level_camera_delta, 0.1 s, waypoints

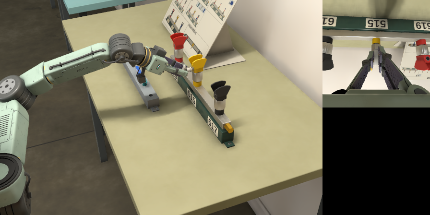R 32 774 1211, 75 57 32, -39 0 92, 10. Base. Camera 921, -3 61 79, 100 5 0

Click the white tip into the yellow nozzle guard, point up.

R516500508500500500490 B500500500
